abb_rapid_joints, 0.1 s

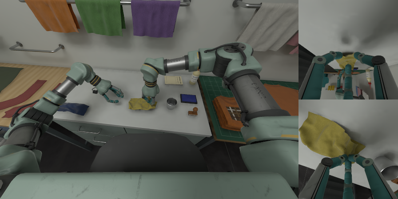R joints 95 13 -108 96 -112 87 -25, 475 -7 477, 0 0 -100, -15 -99 0, 1, tips 0 -9 147, 6 5 147, -7 4 147. L joints 52 44 -45 89 128 -105 -86, 509 196 475, -6 -59 -80, 89 33 -31, 34, tips 0 25 147, 22 -12 146, -22 -12 147. Torso joints 346. Base. Head 0 52. Camera 102 2 973, 62 0 -79, 0 -100 0
T_ROB_R: MoveAbsJ [95.3,12.6,-107.5,95.8,-112.0,86.8,-24.7], vmax, fine, tool0;
T_ROB_R: g_MoveTo 0.6;
T_ROB_R: Set_thumb [0.0,-8.6,146.5];
T_ROB_R: Set_index [6.4,4.8,146.8];
T_ROB_R: Set_middle [-7.3,4.0,146.8];
T_ROB_L: MoveAbsJ [51.8,43.8,-45.3,89.4,128.0,-105.2,-86.4], vmax, fine, tool0;
T_ROB_L: g_MoveTo 34.0;
T_ROB_L: Set_thumb [0.0,25.1,146.5];
T_ROB_L: Set_index [21.9,-12.5,146.4];
T_ROB_L: Set_middle [-21.6,-12.2,146.6];
Set_torso [346.3];
Set_base [0.0,0.0,0.0];
Set_head [-0.1,51.7];

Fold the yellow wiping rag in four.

T_ROB_R: MoveAbsJ [99.2,12.4,-105.6,96.4,-109.0,89.8,-26.1], vmax, fine, tool0;
T_ROB_R: g_MoveTo 10.1;
T_ROB_R: Set_thumb [0.0,7.7,137.0];
T_ROB_R: Set_index [-13.0,-7.6,132.2];
T_ROB_R: Set_middle [14.1,-8.3,131.1];
T_ROB_L: g_MoveTo 34.3;
T_ROB_L: Set_thumb [0.0,24.9,146.5];
T_ROB_L: Set_index [22.0,-12.4,146.5];
T_ROB_L: Set_middle [-22.6,-12.8,146.8];
Set_base [0.0,0.2,0.0];
